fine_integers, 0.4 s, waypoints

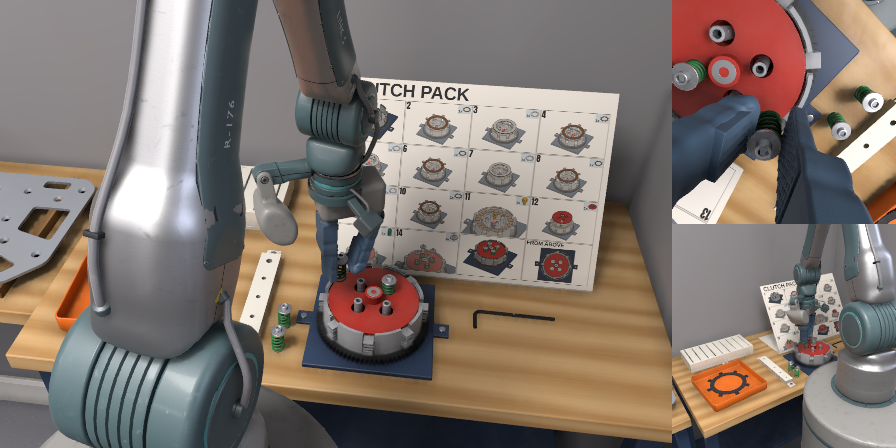R 402 27 117, 0 1 -100, -67 75 1, 18. Camera -203 -259 754, 70 33 -64, 43 -90 0
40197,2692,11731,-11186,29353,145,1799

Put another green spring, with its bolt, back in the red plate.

40117,-4509,10805,-16025,27000,-27,1508
